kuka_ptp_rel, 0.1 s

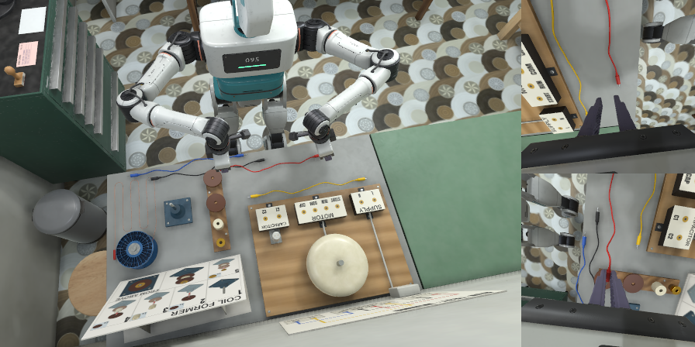R joints 102 32 -85 92 -80 101 -31, 477 -144 120, 0 -1 -100, 100 4 0, 10. L joints 112 35 -105 99 -82 102 -27, 459 239 94, -1 33 -94, -100 -6 -1, 28. Torso joints 287. Base. Camera 915 -83 1135, -36 6 -93, 13 99 1

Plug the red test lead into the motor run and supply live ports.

R: PTP_REL {A1 -0.09, A2 0.44, A3 0.01, A4 0.35, A5 -0.07, A6 -0.05, A7 -0.10}
R: GRIP(0.0)
L: PTP_REL {A1 -0.08, A2 0.05, A3 0.01, A4 0.21, A5 -0.07, A6 -0.05, A7 0.18}
